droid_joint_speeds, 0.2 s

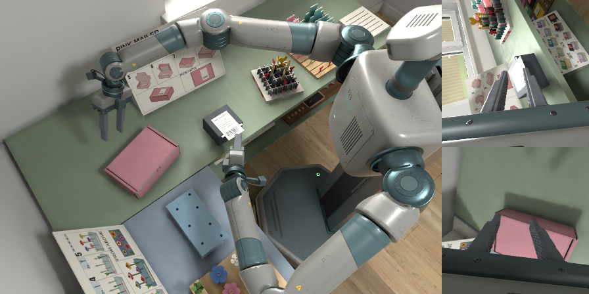R joints 92 18 -101 42 -66 64 60, 872 -155 158, 23 34 -91, -61 -68 -41, 60. L joints 67 36 -91 119 -76 27 52, 430 -94 130, -19 -89 -42, 2 43 -90, 31. Torso joints 685. Base. Camera 583 485 1185, -7 -47 -88, -99 10 3

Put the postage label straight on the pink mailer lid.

[0.00, -0.01, 0.00, -0.02, 0.00, 0.00, -0.01, 0.53, -0.42, 0.00, -0.01, -0.11, 0.24, -0.18, -0.19, 0.76, 0.000, 0.000, 0.000, 0.00]
